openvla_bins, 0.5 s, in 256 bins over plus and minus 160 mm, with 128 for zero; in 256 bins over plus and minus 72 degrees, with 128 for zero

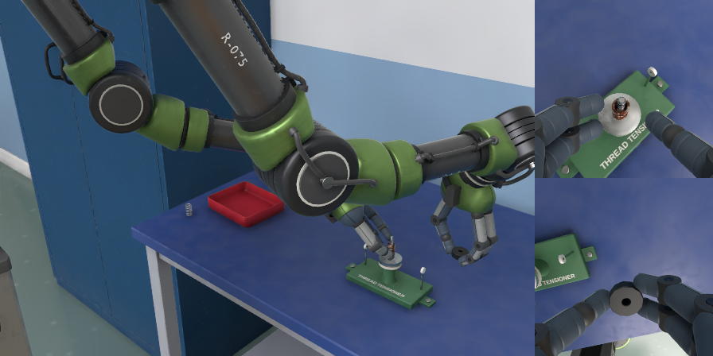R 321 122 1010, 3 90 44, 60 34 -72, 17, tips 0 -18 144, 12 16 146, -12 17 146. L 218 125 1131, 66 67 33, 0 44 -90, 34, tips 0 26 146, 12 -25 146, -12 -25 146. Base. Camera 708, -3 -90 -44

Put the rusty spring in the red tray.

128 128 128 128 128 128 5 128 128 128 128 128 128 128 128 128 132 130 129 128 128 128 69 128 128 128 128 128 128 128 128 128 128 128 128
